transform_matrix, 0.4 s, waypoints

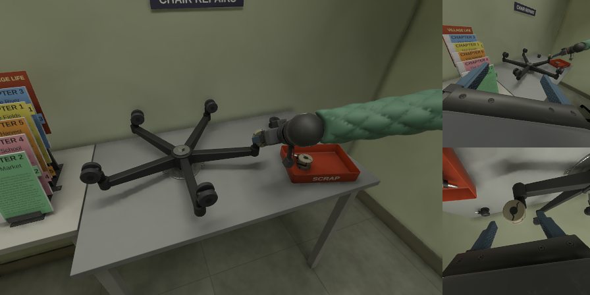R 712 -302 171, 78 9 -62, -12 99 0, 85. L 456 488 333, 78 -63 -7, -63 -77 -12, 110. Base. Head -12 37. Camera 140 -17 598, 78 -17 -61, -21 -98 0
right matrix: -0.614 -0.122 0.780 0.712 -0.076 0.993 0.095 -0.302 -0.786 -0.001 -0.618 0.171; gripper: 0.085
left matrix: -0.021 -0.629 0.777 0.456 -0.138 -0.768 -0.625 0.488 0.990 -0.121 -0.070 0.333; gripper: 0.110
base: 0.000 0.000 0.000
head: -0.208 0.647

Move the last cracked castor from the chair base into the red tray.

right matrix: -0.616 -0.122 0.778 0.758 -0.077 0.993 0.094 -0.296 -0.784 -0.002 -0.621 0.134
left matrix: -0.022 -0.629 0.777 0.456 -0.139 -0.768 -0.625 0.488 0.990 -0.122 -0.070 0.333
